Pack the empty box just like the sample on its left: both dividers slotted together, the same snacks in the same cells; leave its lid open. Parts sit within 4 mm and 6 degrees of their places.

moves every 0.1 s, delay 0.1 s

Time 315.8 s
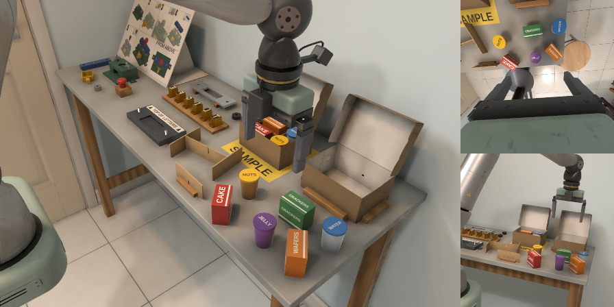C535 R517591380500600500562500422110e429512375

hold
B505500500
B519500500
B534500500
B544500500
B543500501
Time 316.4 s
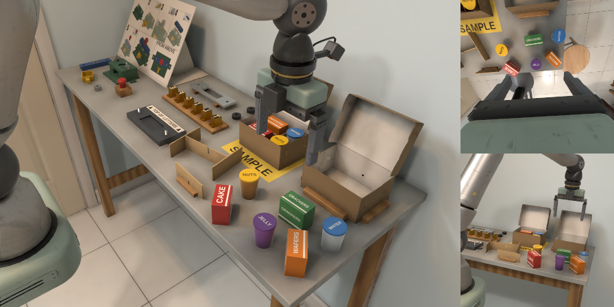C535 R525591387500600500562500422110e435512380

B533500501
B516500500
hold
hold
hold
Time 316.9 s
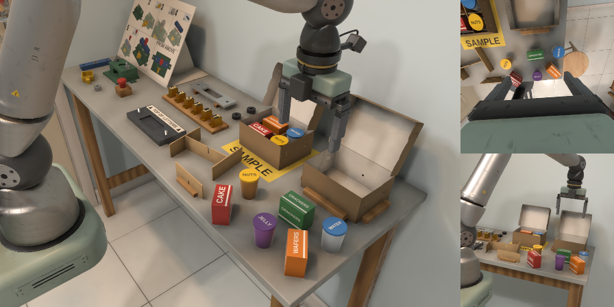C535 R534591394500600500562500422110e446512388

hold
hold
hold
R496503505500495500460
R490507511500489500460
R482512521500481500460
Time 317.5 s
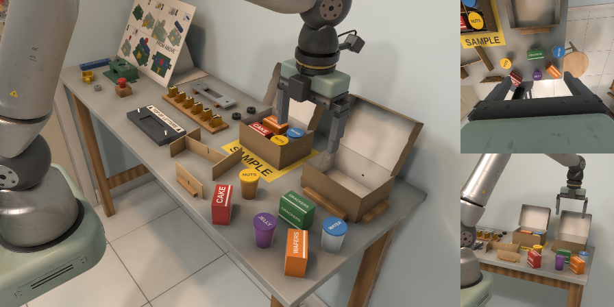C535 R533591395500600500565500424110e445511388

R476517528500474500460
R472519532500471500464
R471520534500469500500
R471520534500468500500
R471521534500469500500
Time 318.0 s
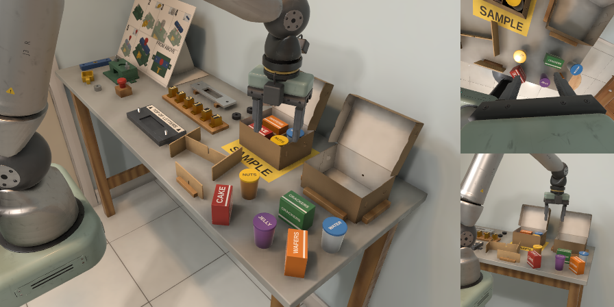C535 R519601412500600500595500468040e437508391

R471521534500469500500
R471520534500469500500
R471520534500469501500
R471520534500468501500
R471521533500468500500
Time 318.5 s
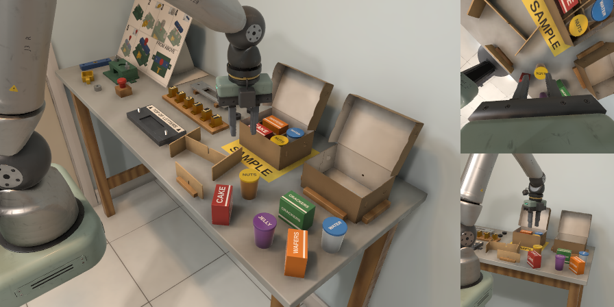C535 R505612429500600500598500521034e435507394

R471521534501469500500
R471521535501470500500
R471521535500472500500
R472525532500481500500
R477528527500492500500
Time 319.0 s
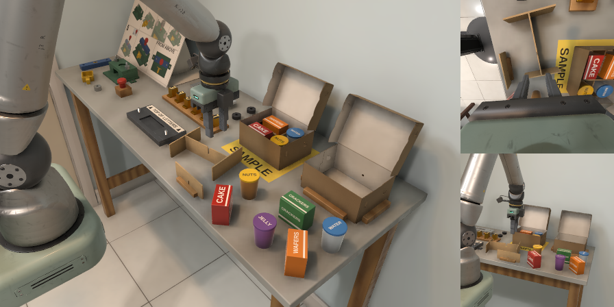C535 R487625450500600500567500574034e438509401

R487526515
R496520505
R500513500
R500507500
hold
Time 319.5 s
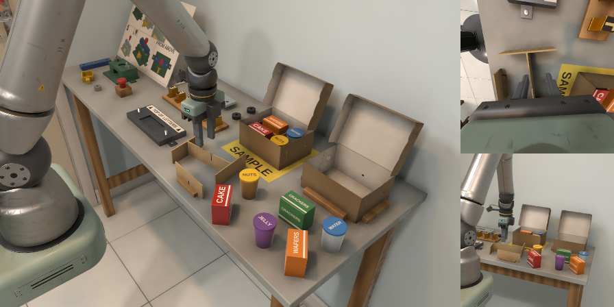C535 R482636455500600500564500577034e443513406

hold
R500500500
hold
R500500499
R502500495
R504500489
R506500480
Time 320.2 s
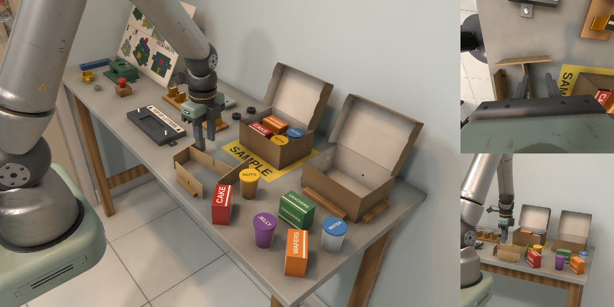C535 R482636454500600500564500577034e443513405

R508500475
R507500478
R504500485
R502500491
R502500495
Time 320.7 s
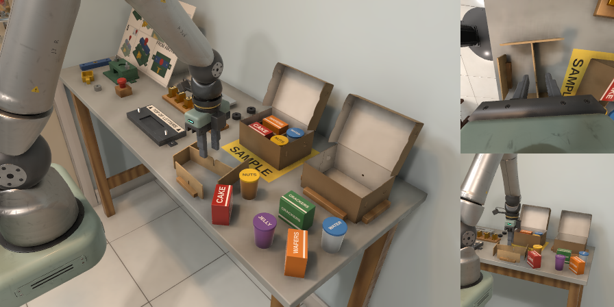C535 R486636443500600500564500577034e442511400

hold
hold
hold
R500511500
R499521500
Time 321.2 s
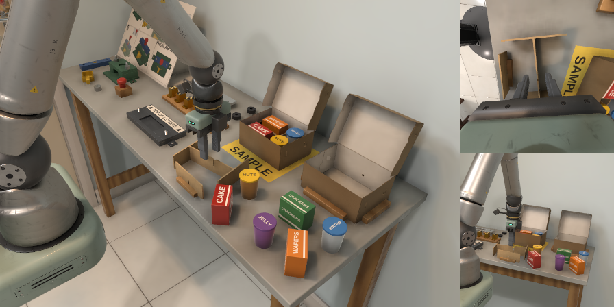C535 R486638443500600500564500576034e443512400

R500521500
R500514500500500500466
hold
hold
R500499500
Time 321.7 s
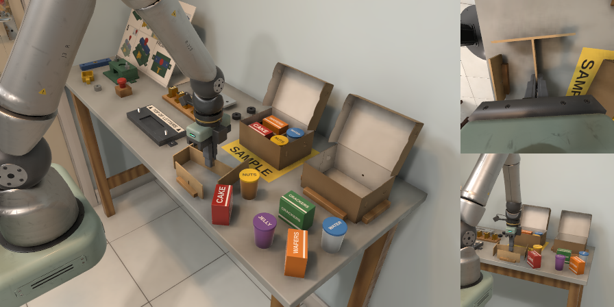C535 R486645442500600500564500577002e447514403

hold
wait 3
R500492500
R500481500
R501466500
R503456499
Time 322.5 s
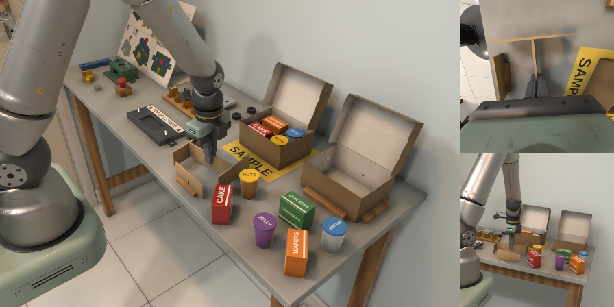C535 R486639442500600500564500577002e442511400

R516458491500501500500
R531468483500503500500
R541480477500504501500
R545489475500504500500
R547494475500504500500
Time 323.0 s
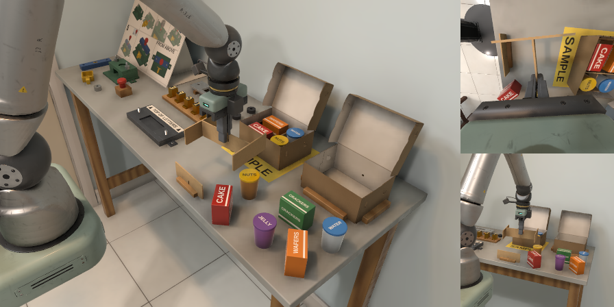C535 R500621435500600500568500574002e440510394

R548494474500504500500
R548494474500504499500
R547494474500504499500
R547494475500503500500
R548494475500504500500
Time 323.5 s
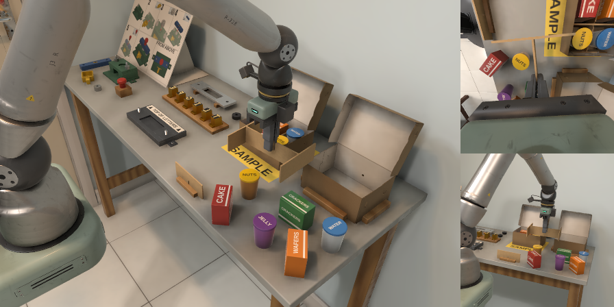C535 R524618422500600500572500569002e451515390

R548494476500504499500
R548494480500504499500
R548496492500503500500
R544501504499503500500
R528509508
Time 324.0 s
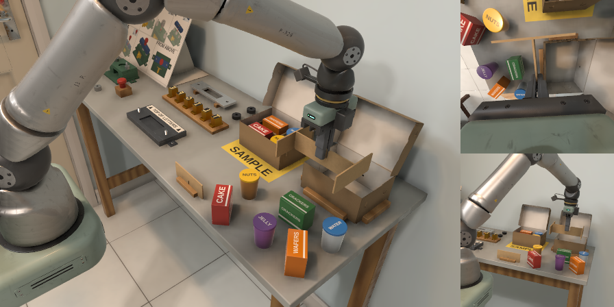C535 R553615411499600500577500563002e471531389

R512514507
R503512503
R501508501
hold
hold
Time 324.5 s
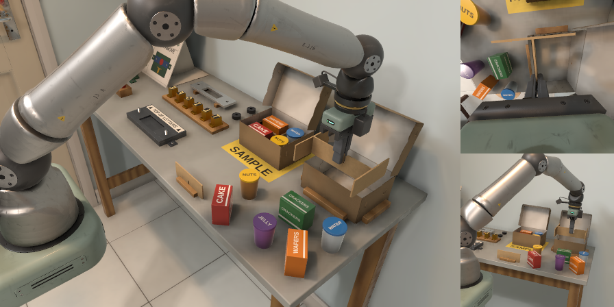C535 R558620413500600500578500563002e475535390

hold
R506500506
R513501512
R519503517
R521505517
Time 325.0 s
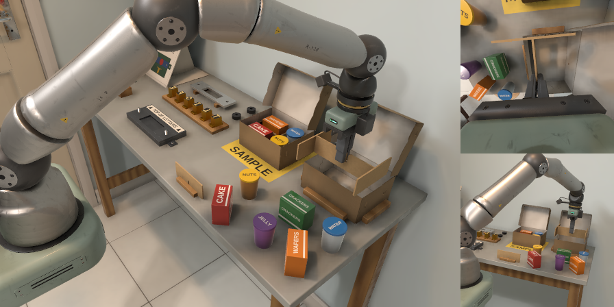C535 R562620417500600500578501563002e479540393

R515509512
R507512505
R502512501501500499500
R500513501
R499516500
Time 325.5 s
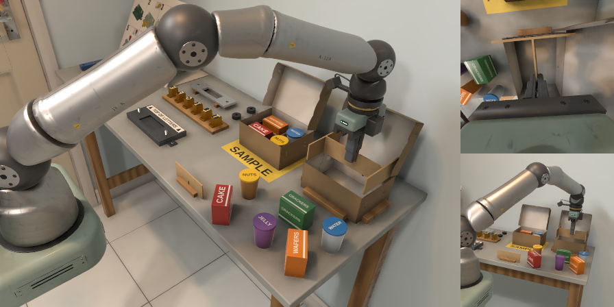C535 R567626421500600500578500563002e483546395

R500519500
R501525499
R500530500
R500528500
R500522500
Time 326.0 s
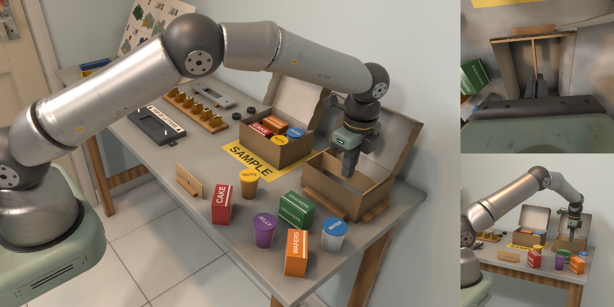C535 R567637421500600500578500563002e485550395

R500514500
R500508500
hold
hold
R499501500500500500520
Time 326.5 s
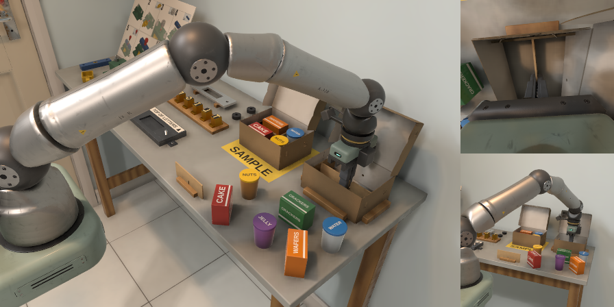C535 R567644421500600500578500562002e487553396

hold
hold
hold
R500495500
R500487500
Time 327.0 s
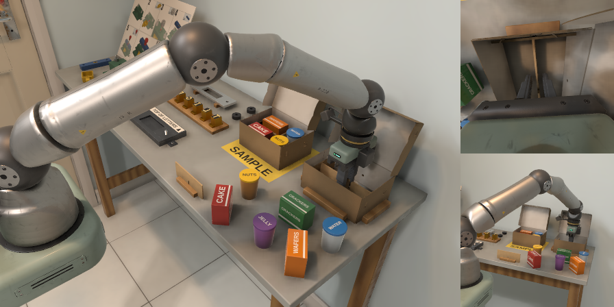C535 R567644421500600500578500562022e486552396

R500474500
R501460501
R492456500
R475463500
R460476500
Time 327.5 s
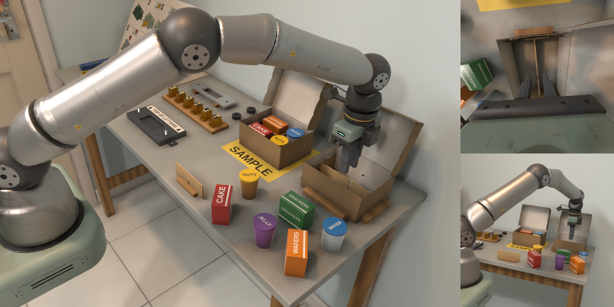C535 R564627421500600500578500562022e479541394

R452491500
R448501500500500501508
R446503501
R445503501
R446503500500500500500
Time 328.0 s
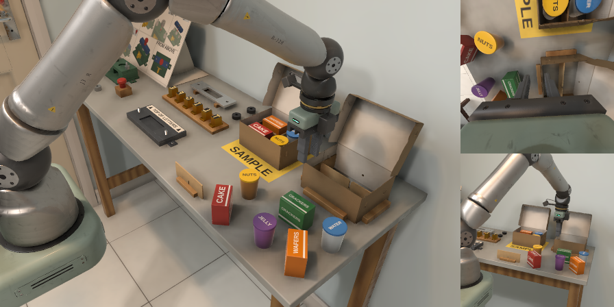C535 R537624422500600500578500562030e460521392

R446504500
R446504500
R446503501
R446503501
R446504500
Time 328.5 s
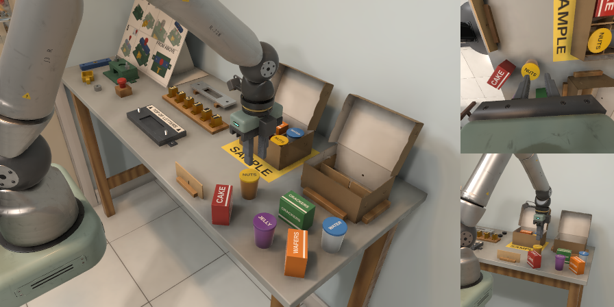C535 R507626422501600500578499562030e441510391

R446504500
R447506501
R451511500
R463516500
R482519500
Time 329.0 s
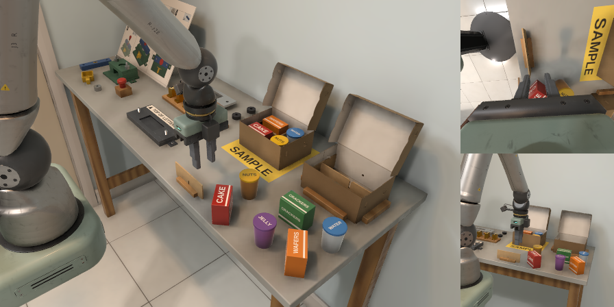C535 R481629422501600500578499563030e427505391

R495517500
R499511500
R500505500
hold
hold
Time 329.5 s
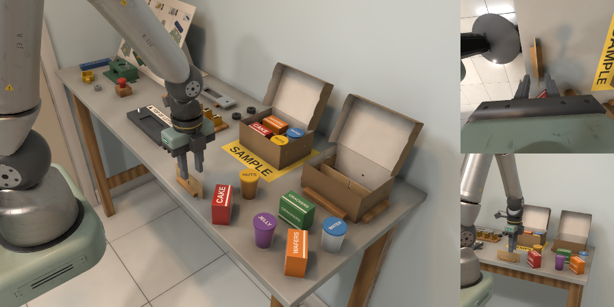C535 R476636422500600500578500563030e430506392

hold
R500510500
R500519500
R501519500
R500514500500500500470
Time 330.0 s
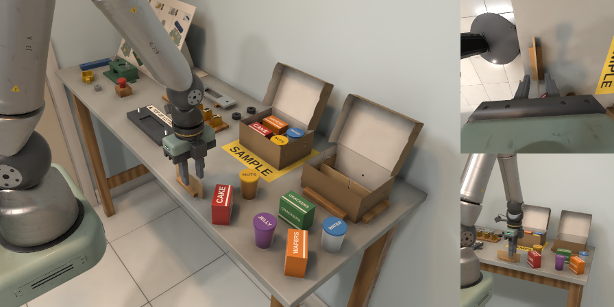C535 R477642422500600500578500563030e436508394

hold
R500501500
hold
hold
R500492500
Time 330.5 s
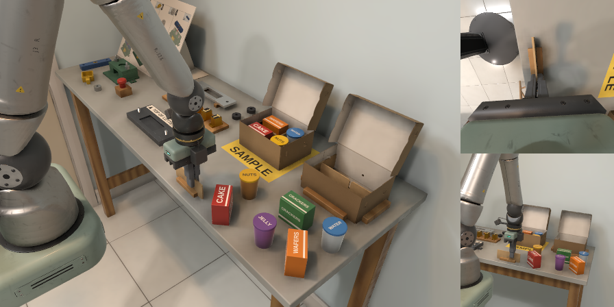C535 R476644422500600500578500562002e437508394

R500482500
R501468500500501500500
R504458500500503500500
R517459499500510500500
R531468498500517500500
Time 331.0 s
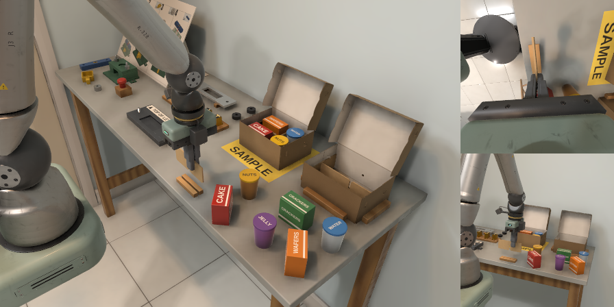C535 R480627422501600500582499557002e424504391

R540481497500522501500
R543491497500524501500
R544497497499525500500
R544497497499525499500
R544497497500525499500
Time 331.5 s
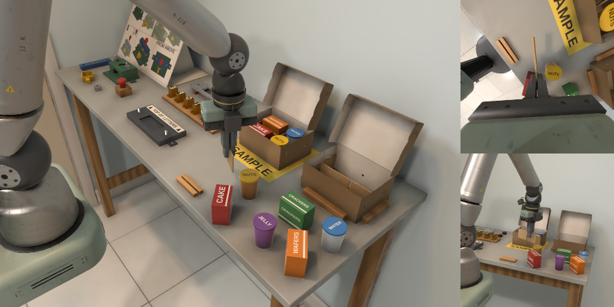C535 R503621420500600500599500515002e436508392

R545497497500525500500
R545497497500525500500
R544497497500525499500
R544497497500524499500
R544497497500524499500
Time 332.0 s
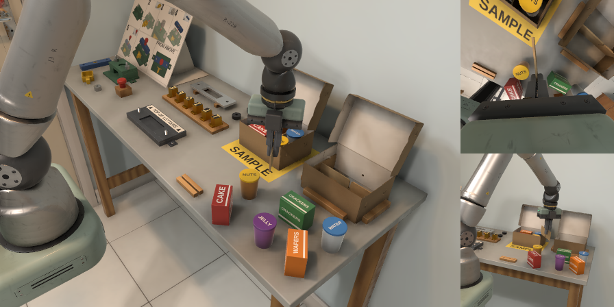C535 R527619418500600500595500468002e452516395

R544497497500525500500
R544497497500525500500
R545497497500525499500
R546497497500524499500
R546499497500517500500
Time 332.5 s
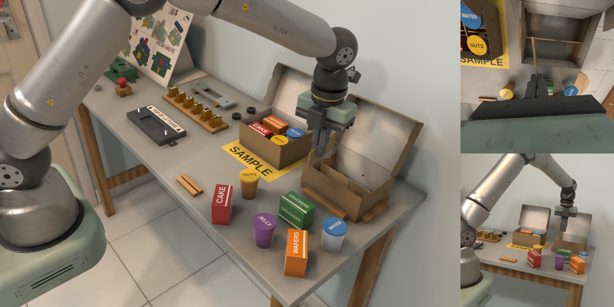C535 R552617416500600500569500428002e468529399

R544503497500510500500
R529509498
R513513499500501499500
R503510500
R501506500
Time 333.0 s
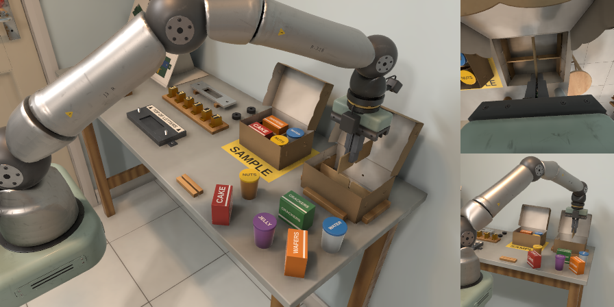C535 R565621415500600500562500422002e479541400

R500503500
hold
hold
hold
R500505500
R501511500501500499500
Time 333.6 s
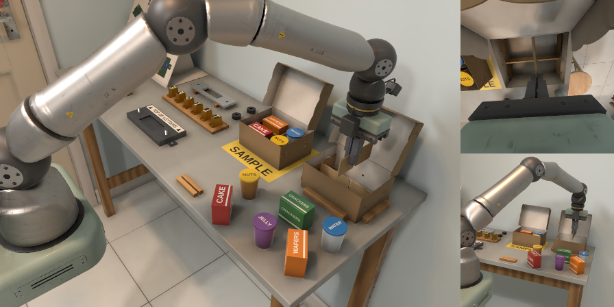C535 R565622415500600500562500422002e479542400

R501516501
R500518500500500500500
R500519500
R500518500
R500517500
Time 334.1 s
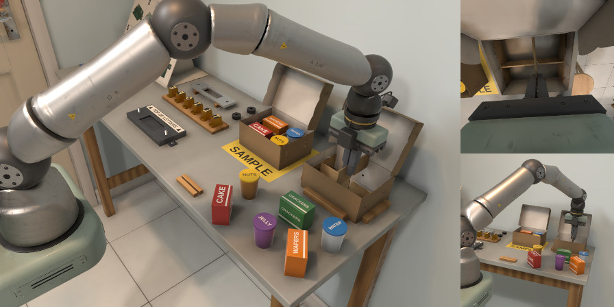C535 R565631416500600500562500422002e481544400

R500516500
R500515500
R500514500
R500514500
R500514500
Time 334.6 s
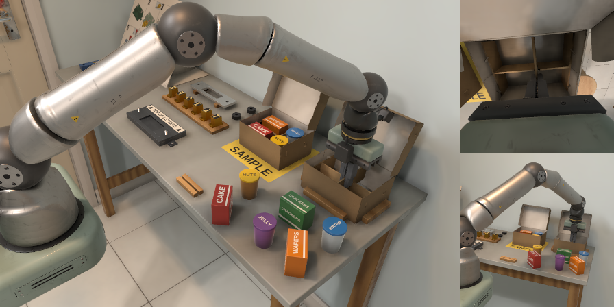C535 R565640415500600500562500422002e483547401

R500510500
R500505500
R500502500
hold
hold
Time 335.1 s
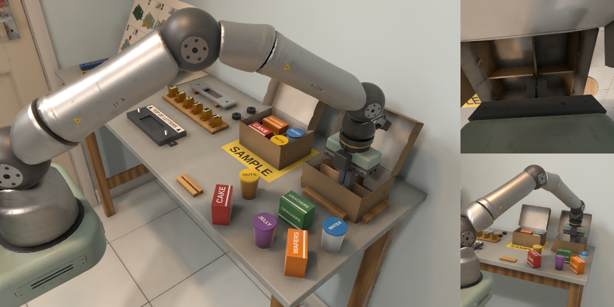C535 R565644416500600500562500422002e484549401

R500501500500500500518
hold
hold
hold
R500495500
R500486500
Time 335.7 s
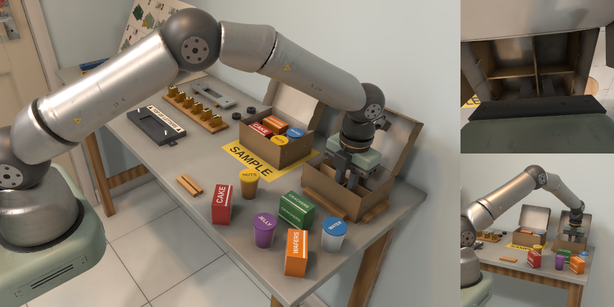C535 R565644416500600500562500422020e483549401

R500473500
R500459499
R496456494502490498500
R491464485505473496500
R486478477507461495500
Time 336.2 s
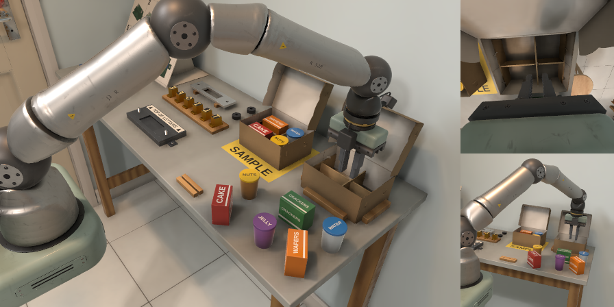C535 R564626414503600502571500430020e477538395

R483492475509454495500
R481499475511451497540
R480501474511451499540
R479501473511451501540
R478501472511451503530
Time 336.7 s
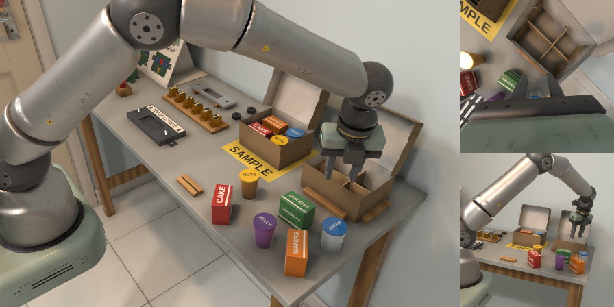C535 R555622401499598521600500501055e472532377

R478502471511451505500
R477501471510451506500
R476500469508451508500
R476500467506451509500
R476504465504459509500
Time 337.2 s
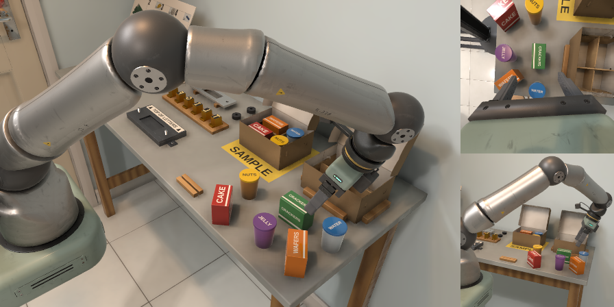C535 R542623385467591524559500581085e476541362

R475508462502473506500
R480514468501485503500
R489519483
R497519496
R500512500
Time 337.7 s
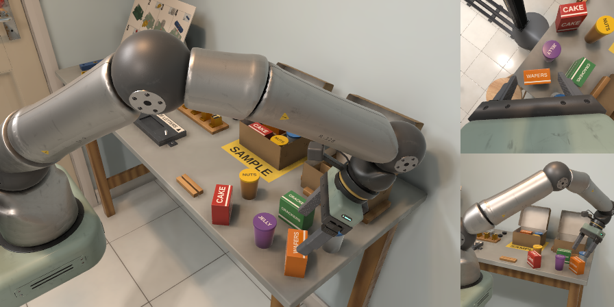C535 R532628369451587509517499599085e477544357

R501505500
hold
R500500500
hold
hold
R500505500
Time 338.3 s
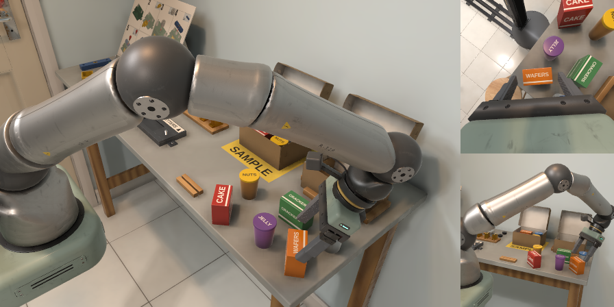C535 R532632369451587509517500599085e478545356

R500510500
R500511500
R500508501500500501478
hold
R500500500
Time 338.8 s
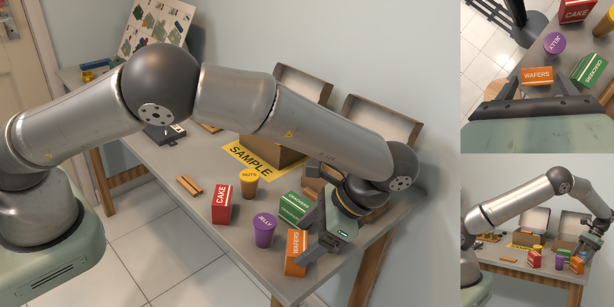C535 R532636369450586509517500599068e479547356

hold
hold
R500499500500500500497
hold
hold
hold
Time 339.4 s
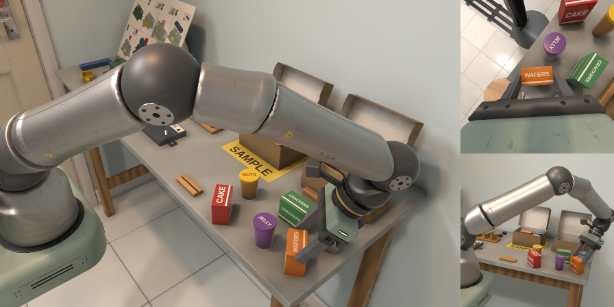C535 R532636369450586509517500599066e479547356

R500492500
R500482500
R501468501
R502458504500504500500
R507458517500518500500
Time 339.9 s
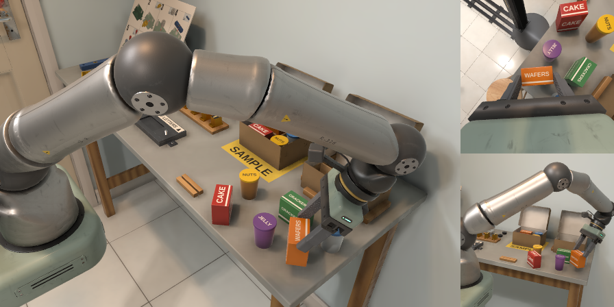C535 R532623370451586510519500598066e476542358

R514467530500533500500
R519481538500542500500
R521490542500547500500
R522495543500548500500
R523497542500548500500
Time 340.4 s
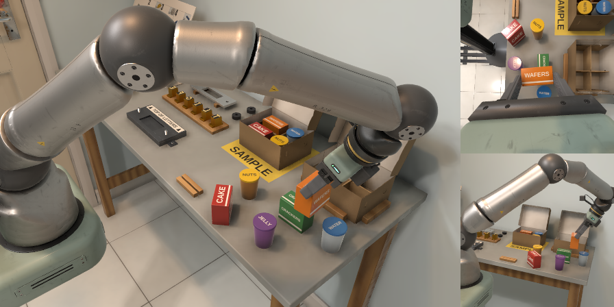C535 R542612390472587541583500556066e472536361

R524497541500549500500
R525496540500549500500
R525496539500548500500
R525497537500549499500
R524497536500549499500
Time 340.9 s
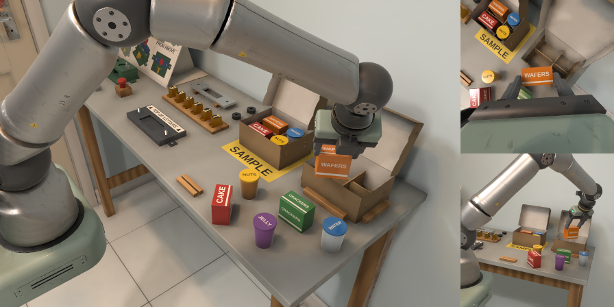C535 R556610411515587548595501468066e464525373

R523496536500546499500
R523497538500536500500
R521500538499523500500
R515508527499512499500
R506514513
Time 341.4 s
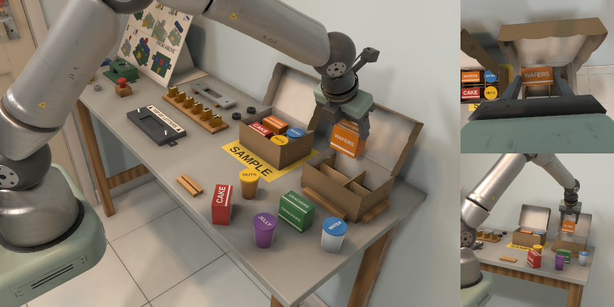C535 R567610430539587531563500422066e463523393

R502512503
R500507501
R500503500
hold
hold
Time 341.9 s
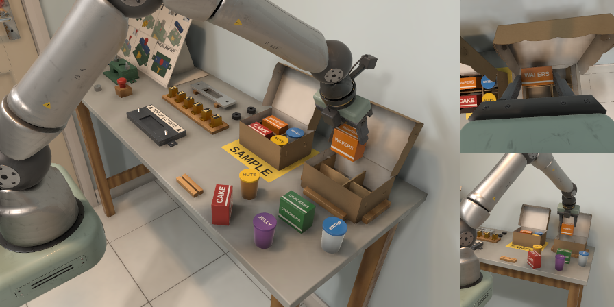C535 R568614431539587531562500422066e465525393

hold
R500506500500499500500
R500514500501499499500
R500523500
R499529500
R500533500
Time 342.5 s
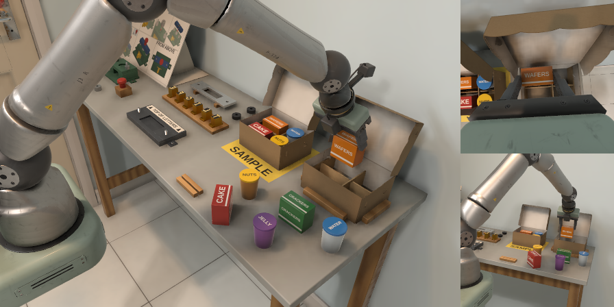C535 R567621431540586532563500422066e468528392

R500531499
R499525500
R500517501
R501509500
R500505500
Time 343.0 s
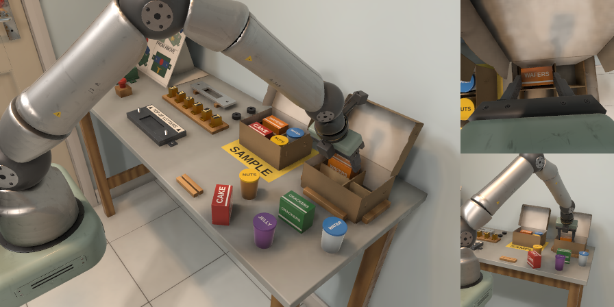C535 R568635431540586532563500422066e473533391

hold
hold
hold
R500500500500500500505
hold
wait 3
